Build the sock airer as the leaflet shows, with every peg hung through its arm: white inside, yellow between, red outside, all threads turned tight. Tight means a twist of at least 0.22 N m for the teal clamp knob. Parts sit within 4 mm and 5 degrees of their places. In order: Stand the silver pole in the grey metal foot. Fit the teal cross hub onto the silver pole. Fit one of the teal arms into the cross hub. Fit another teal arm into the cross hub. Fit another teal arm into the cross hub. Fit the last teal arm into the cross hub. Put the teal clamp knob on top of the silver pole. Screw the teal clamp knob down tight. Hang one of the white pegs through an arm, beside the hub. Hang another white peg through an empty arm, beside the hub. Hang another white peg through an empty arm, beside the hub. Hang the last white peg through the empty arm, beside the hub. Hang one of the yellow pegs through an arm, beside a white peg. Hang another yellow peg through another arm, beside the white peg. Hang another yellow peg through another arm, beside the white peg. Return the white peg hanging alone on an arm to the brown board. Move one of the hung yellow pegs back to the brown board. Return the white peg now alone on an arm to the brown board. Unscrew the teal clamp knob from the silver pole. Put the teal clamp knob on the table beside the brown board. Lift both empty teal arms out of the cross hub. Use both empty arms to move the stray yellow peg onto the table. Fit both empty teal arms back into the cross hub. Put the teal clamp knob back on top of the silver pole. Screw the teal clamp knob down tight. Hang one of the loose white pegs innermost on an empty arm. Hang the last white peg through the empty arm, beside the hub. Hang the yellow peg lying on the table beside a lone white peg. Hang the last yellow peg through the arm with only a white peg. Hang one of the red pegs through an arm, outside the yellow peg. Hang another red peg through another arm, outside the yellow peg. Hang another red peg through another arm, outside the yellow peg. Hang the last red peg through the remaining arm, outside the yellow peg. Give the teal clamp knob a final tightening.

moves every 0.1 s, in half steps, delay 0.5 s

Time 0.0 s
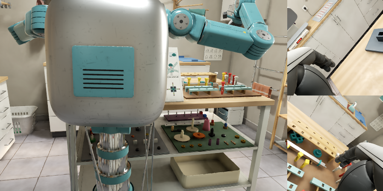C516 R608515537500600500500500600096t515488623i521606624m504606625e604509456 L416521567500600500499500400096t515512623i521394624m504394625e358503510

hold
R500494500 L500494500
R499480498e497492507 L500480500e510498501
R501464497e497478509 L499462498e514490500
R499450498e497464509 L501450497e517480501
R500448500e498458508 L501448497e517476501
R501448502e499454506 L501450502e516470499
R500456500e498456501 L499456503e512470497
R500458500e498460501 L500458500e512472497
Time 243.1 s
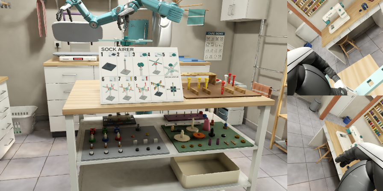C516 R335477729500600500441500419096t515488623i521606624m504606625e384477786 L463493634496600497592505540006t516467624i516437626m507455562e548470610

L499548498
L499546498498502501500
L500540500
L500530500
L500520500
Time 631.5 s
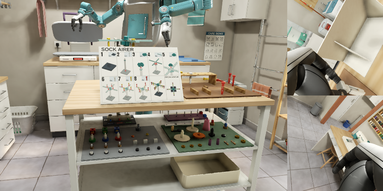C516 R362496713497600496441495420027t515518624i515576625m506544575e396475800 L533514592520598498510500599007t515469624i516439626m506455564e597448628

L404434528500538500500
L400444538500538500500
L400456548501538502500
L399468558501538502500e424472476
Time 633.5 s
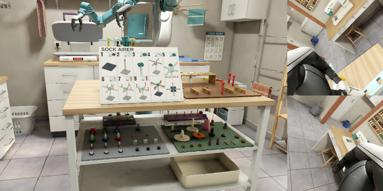C516 R362496713497600496441495420027t515518624i515576625m506544575e396475800 L462488633508598482590501544007t514470625i516439626m507456567e540435610

L505510504493500507500
L502512503494498506500
L501512502
L501512502
L500510500
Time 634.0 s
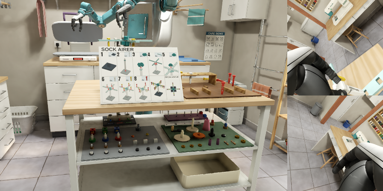C516 R362496713497600496441495420027t515518624i515576625m506544575e396475800 L462488633507598481590502544007t514470625i516439626m507456567e541435610

L500508500
L500506500
hold
L500500500
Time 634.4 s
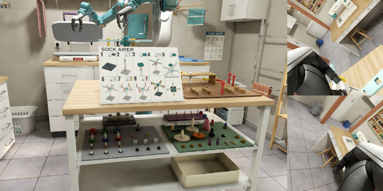C516 R362496713497600496441495420027t515518624i515576625m506544575e396475800 L462491634503597478589507545007t514470625i516439626m507456567e540437610

hold
hold
L500512500
L499526498
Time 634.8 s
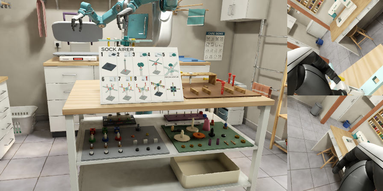C516 R362496713497600496441495420027t515518624i515576625m506544575e396475800 L463492634503597478589507545007t514470625i516439626m507456567e540438610

L499540498
L499546498
L500548500e494526502
L500542500498498501500e493518500
L500530500
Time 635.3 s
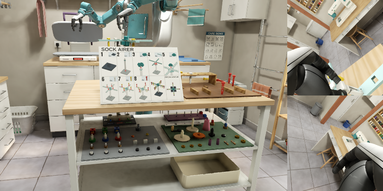C516 R362496713497600496441495420027t515518624i515576625m506544575e396475800 L463494634503597478589507545007t514470625i516439626m507456567e540439610

L500520500500500500500
hold
hold
L500500500
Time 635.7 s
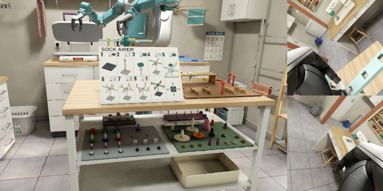C516 R362496713497600496441495420027t515518624i515576625m506544575e397475800 L462503633503597478589507545007t514470625i516439626m507456567e539444609

hold
hold
Lt501497499i501503499
Lt501500500i500501500
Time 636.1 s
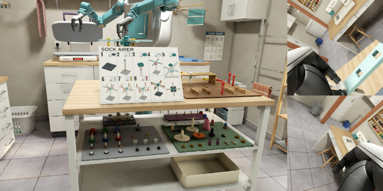C516 R362496713497600496441495420027t515518624i515576625m506544575e396475800 L462507633503597477589508545007t514470625i516439626m507456567e539447609

Lt500501500i500499500
Lt500502500i500498500
Lt500502500i500498500
Lt500503500i500497500
Lt500507500i499491499m500500502
Lt500505500i499493499m500501504
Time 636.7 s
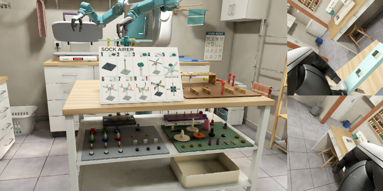C516 R362496713497600496441495420027t515518624i515576625m506544575e396475800 L462507633503597477589508545008t515470625i516439626m507456567e539447609

Lt500502500m500502504
Lt501499500i500499500m500501504
hold
hold
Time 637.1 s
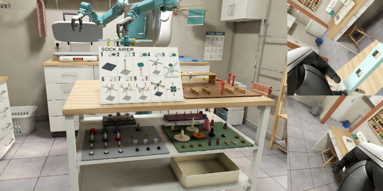C516 R362496713497600496441495420027t515518624i515576625m506544575e396475800 L462507633503597477589508545011t515473625i516436626m507456567e539447609

L501484502m500499502
L502466499500498500500
L511450481499492498500
L522446457499482498500
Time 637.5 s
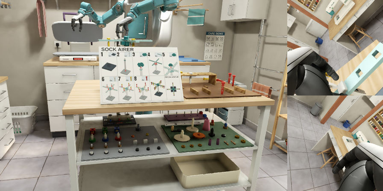C516 R362496713497600496441495420027t515518624i515576625m506544575e396475800 L462507633503597477589508545018t515477625i515429626m507458572e539447609

L536460425498470497500
L549476400496462493500e555478499
L556486390496458493500e554484502
L559488391496456493500e550492503
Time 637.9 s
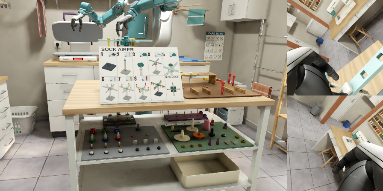C516 R362496713497600496441495420027t515518624i515576625m506544575e396475800 L463502633503597477588508546018t515476625i515429626m507457574e539445609

L565496396497456492500e544496504
L576508406496456491500
L590522423496458491500
L601534442497460492500
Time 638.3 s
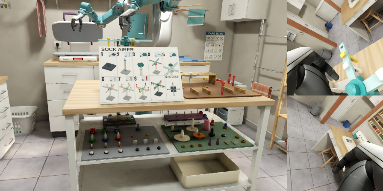C516 R362496713497600496441495420027t515518624i515576625m506544575e396476800 L471495616512597477576506565018t515476625i515429626m507457574e548439609

L606550468498464494500
L606558489498470494500e562522517
L604564505499476496500
L603566513499478496500
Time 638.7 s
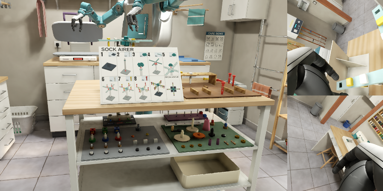C516 R362496713497600496441495420027t515518624i515576625m506544575e396476800 L487495595524595481552504585018t515476625i515429626m507457574e558439610

L603570518501478494500
L603570518501480494500
L602568516501480497500
L603568518501480497500
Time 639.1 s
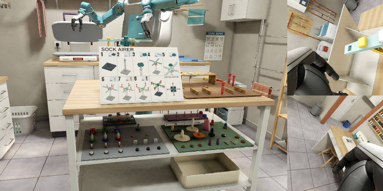C516 R362496713497600496441495420027t515518624i515576625m506544575e396475800 L509505590532594487530503595018t515476625i515430626m507457574e571444613

L603568518502478496500
L604568515501478494500
L604568515499478496500
L602568516501480497500
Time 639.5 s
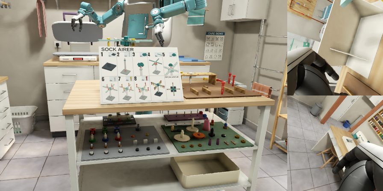C516 R362496713497600496441495420027t515518624i515576625m506544575e396475800 L531520593536593493515502599018t515476625i515430626m507457574e585449619

L595562516502482496500
L584554514502484496500
L568544512501486497500
L556536508502488499500
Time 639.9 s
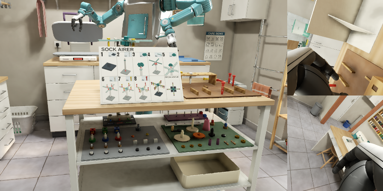C516 R362496713497600496441495420027t515518624i515576625m506544575e396475800 L553534597540592499499501600018t515476625i515430626m507457574e596452627

L538526506500492500500
L524516503500496500500
L511508502500498500500
hold
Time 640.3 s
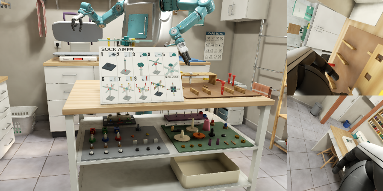C516 R362496713497600496441495420027t515518624i515576625m506544575e396475800 L572547600542591506487500599018t515476625i515430626m507457574e601453632

hold
hold
L489508495
L483520492
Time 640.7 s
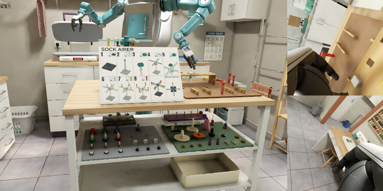C516 R362496713497600496441495420027t515518624i515576625m506544575e396475800 L580552602541591508481500598018t515476625i515430626m507457574e603453634

L483530492
L488534496
L493530497
L497522499
hold
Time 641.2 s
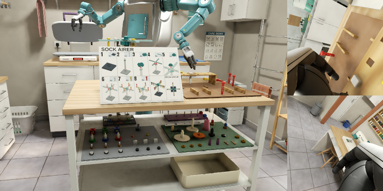C516 R362496713497600496441495420027t515518624i515576625m506544575e396475800 L579553601541591508481500598018t515476625i515430626m507457574e602453633

L500504500
Lt501494500i500506500
hold
Li500506500
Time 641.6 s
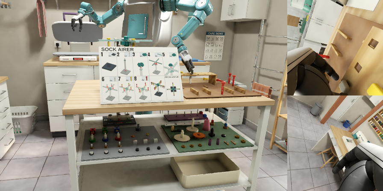C516 R362496713497600496441495420027t515518624i515576625m506544575e396475800 L576559600541591508481500598018t515476625i515430626m507457574e597457628

Lt501494499i500502499
Lt502494499
hold
Lt502495500i500501500
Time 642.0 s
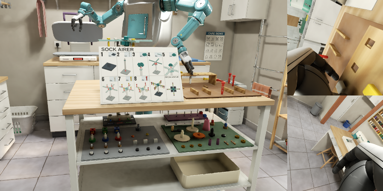C516 R362496713497600496441495420027t515518624i515576625m506544575e396475800 L576560600541591508481500598017t514476625i515430626m507457574e596458628

Li500501500
Lt502496500i500501500
Lt502494500
hold
